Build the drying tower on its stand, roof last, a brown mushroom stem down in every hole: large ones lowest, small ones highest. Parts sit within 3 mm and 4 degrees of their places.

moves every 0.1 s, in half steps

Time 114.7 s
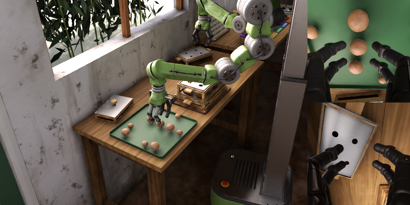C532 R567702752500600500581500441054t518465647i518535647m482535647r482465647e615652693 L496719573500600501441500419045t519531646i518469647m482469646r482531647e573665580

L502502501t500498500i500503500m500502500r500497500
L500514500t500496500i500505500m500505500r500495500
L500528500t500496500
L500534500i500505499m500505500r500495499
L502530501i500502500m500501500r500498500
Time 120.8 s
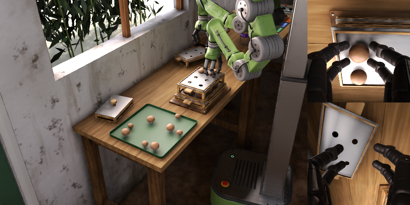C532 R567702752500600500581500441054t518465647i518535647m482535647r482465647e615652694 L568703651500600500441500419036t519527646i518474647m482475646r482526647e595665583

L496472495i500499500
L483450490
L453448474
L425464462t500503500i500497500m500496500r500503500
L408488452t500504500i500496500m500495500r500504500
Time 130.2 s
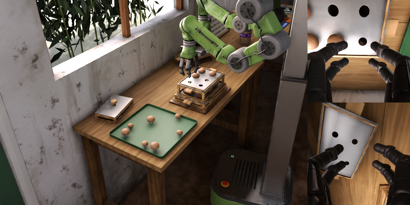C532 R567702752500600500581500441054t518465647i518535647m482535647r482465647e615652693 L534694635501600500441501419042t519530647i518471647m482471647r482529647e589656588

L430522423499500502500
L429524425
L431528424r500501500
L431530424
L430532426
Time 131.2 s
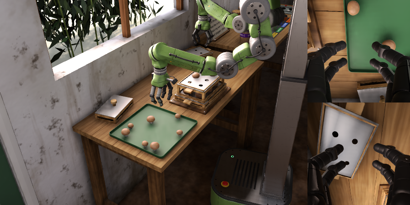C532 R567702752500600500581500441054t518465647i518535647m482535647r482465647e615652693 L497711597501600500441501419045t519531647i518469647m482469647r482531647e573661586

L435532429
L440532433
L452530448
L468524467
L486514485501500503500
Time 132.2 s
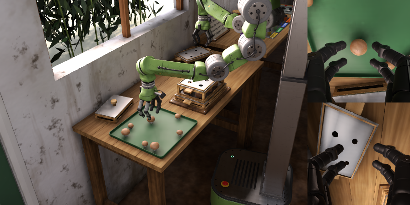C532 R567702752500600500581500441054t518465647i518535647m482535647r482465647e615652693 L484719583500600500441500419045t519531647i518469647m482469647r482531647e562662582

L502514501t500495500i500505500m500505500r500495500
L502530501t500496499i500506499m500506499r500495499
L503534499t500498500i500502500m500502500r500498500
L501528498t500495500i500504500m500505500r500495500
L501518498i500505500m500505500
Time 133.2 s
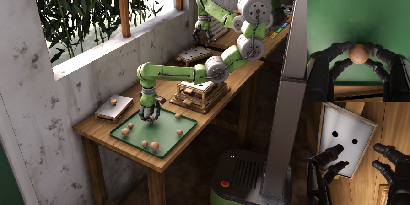C532 R567702752500600500581500441054t518465647i518535647m482535647r482465647e615652693 L485726583500600500441500419021t519518647i518481647m482481647r482520647e562664582

Lt500499500i500501500m500501500r500499500
Lt500497498i500506498m500506498r500495498
L502496501t500495498i500509497m500509497r500492497
L510478511t500494498
L522456522i500507497
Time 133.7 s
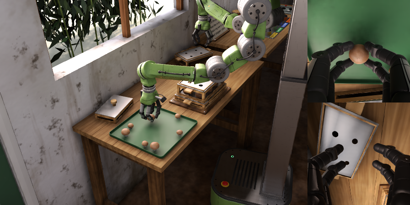C532 R567702752500600500581500441054t518465647i518535647m482535647r482465647e615652693 L485725584500600500441500419018t519517646i518483646m482483646r482518646e562664583

L543448542
L560450559
L571452568i500506498
L574454570
L577454567
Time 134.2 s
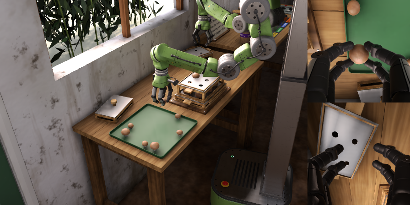C532 R567702752500600500581500441054t518465647i518535647m482535647r482465647e615652693 L502711601499600500441499419017t519516646i518484646m482483646r482518646e575663586

L578456565
L579454563
L580454562
L582454558
L583458557
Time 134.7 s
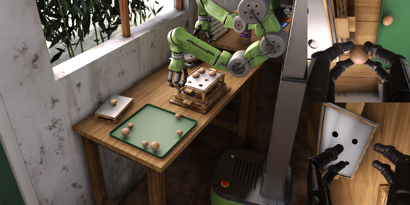C532 R567702752500600500581500441054t518465647i518535647m482535647r482465647e615652693 L522698617499600500441499419017t519516646i518484646m482483646r482518646e588660586

L587466557
L590474556
L594488554
L596502553
L597510549
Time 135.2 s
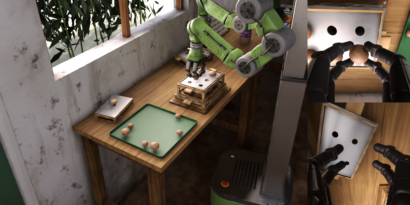C532 R567702752500600500581500441054t518465647i518535647m482535647r482465647e615652693 L546695631499600500441499419017t519516646i518484646m482483646r482518646e597659581

L591512543
L570516531
L549520520
L527514509
hold
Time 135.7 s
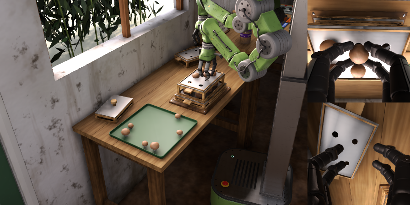C532 R567702752500600500581500441054t518465647i518535647m482535647r482465647e615652694 L559698638499600500441500419017t519516646i518484646m482483646r482518646e599663577

Le505470496
Le505470496
L501500498
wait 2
L501502498
L503506499
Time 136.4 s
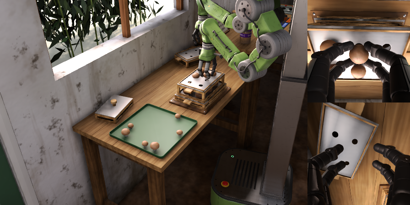C532 R567702752500600500581500441054t518465647i518535647m482535647r482465647e615652694 L559699638500600500441500419017t519516646i518484646m482483646r482518646e599663577

L503512499
L501514498e501502498
L501516498e502500497
L501514498t500497499i500504499m500505498r500494498e502500497
L502512497t500499500i500501500m500502500r500498500e502502497
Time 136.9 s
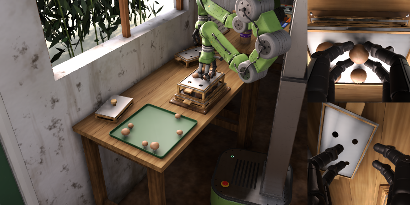C532 R567702752500600500581500441054t518465647i518535647m482535647r482465647e615652693 L559702638500600500441500419017t519516646i518483646m482483646r482518646e599664577

L502506497t500501500i500499500m500499500r500501500e502498497
Lt500501500i500499500m500499500e501498498
Lt500502500i500498500m500498500r500502500
Lt500503500i500498500m500498500r500503500
Lt500507500i500494500m500493500r500506500
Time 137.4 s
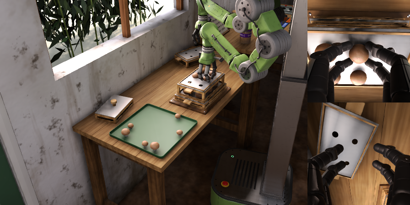C532 R567702752500600500581500441054t518465647i518535647m482535647r482465647e615652693 L559703638500600500441500419022t519519647i518481646m482481647r482521646e600664576

Lt500507500i500493500m500492500r500507500
Lm500494500r500504500
Lr500502500
L499490497
L493466496
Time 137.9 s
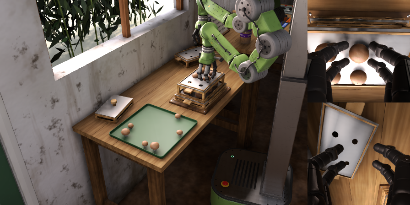C532 R567702752500600500581500441054t518465647i518535647m482535647r482465647e615652693 L559703638500600500441500419035t519526647i518474646m482474647r482526646e600663576

L478448489
L448450478
L420468466t500504500i500496500m500496500r500504500
L405494457t500505500i500495500m500495500r500505500
L399514454
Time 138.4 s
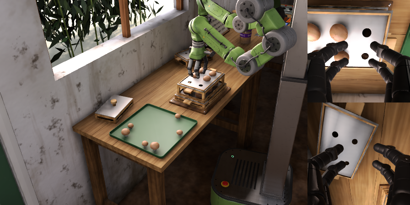C532 R567702752500600500581500441054t518465647i518535647m482535647r482465647e615652693 L544694631501600501441501419041t519529647i518471647m482471647r482529647e597656581

L402522450
L404522447
L405522445
L406522443
L408522440
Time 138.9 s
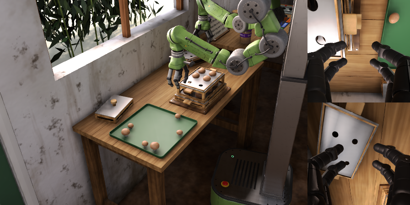C532 R567702752500600500581500441054t518465647i518535647m482535647r482465647e615652693 L518700618501600501441501419046t519531647i518469647m482469647r482531647e585658587

L409522438
L409522434
L412522433
L414522430498500503500
L415522428
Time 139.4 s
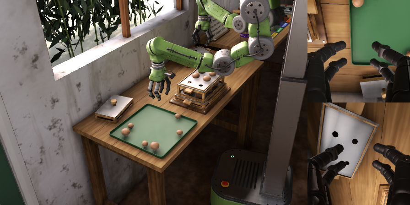C532 R567702752500600500581500441054t518465647i518535647m482535647r482465647e615652693 L495706601501600500441501419046t519531647i518469647m482469647r482531647e569658587

L418522427
L420522424
L422522420
L423520421
L426520418
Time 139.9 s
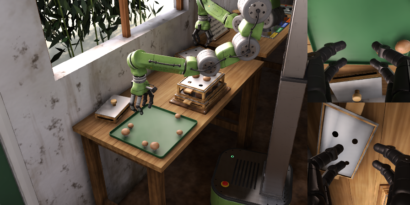C532 R567702752500600500581500441054t518465647i518535647m482535647r482465647e615652693 L474712581501600500441501419046t519531647i518469647m482469647r482531647e550655582

L428520417
L433520418
L440520425
L455520443
L472518462
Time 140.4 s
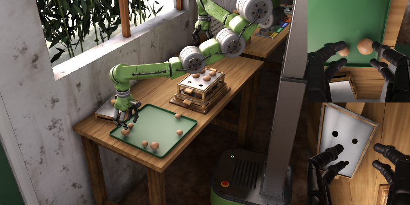C532 R566702752500600500581500441054t518465647i518535647m482535647r482465647e615652693 L457717562501600500441501419046t519531647i518469647m482469647r482531647e533646573

L487510483
Le489486498
hold
hold
hold
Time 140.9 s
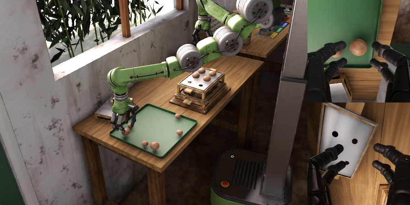C532 R567702752500600500581500441054t518465647i518535647m482535647r482465647e615652693 L455719560500600500441500419046t519531647i518469647m482469647r482531647e531643572

hold
L502514501t500499500i500501500m500502500r500499500
L502528501t500495500i500505500m500505500r500495500
L502532501
L502528501t500498499i500504499m500504499r500496499
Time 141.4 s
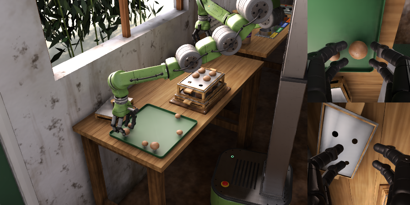C532 R567702752500600500581500441054t518465647i518535647m482535647r482465647e615652693 L455724560500600500441500419039t519527647i518472647m482472647r482528647e530644572

L503518499500500500500t500494499i500509498m500510498r500491498
Lt500496500i500504500m500505500r500496500
Li500503501m500504501r500497501
Lt500497501i500502501m500503501r500498501
Lt500496500i500504500m500505500r500496500
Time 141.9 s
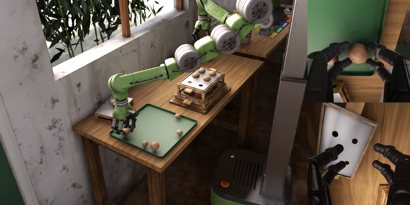C532 R567702752500600500581500441054t518465647i518535647m482535647r482465647e615652693 L455726560500600500441500419028t519522646i518478646m482479647r482522646e529643571

Lt500495500i500505500m500506500r500495500
Lt500495500i500504500m500505500r500496500
Lt499500500i500499500m500500499r500499500
Lt499497499i500505499m500506498r500496499
Lt500495498i500509497m500509496r500492497
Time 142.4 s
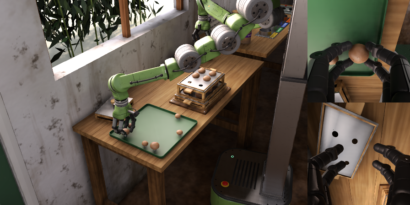C532 R567702752500600500581500441054t518465647i518535647m482535647r482465647e615652693 L455726560500600500441500419022t519519647i518480647m482482647r482519647e529643571

L503498502
Li500507497
Li500506498m500506498
Li500505498
Lt499495498
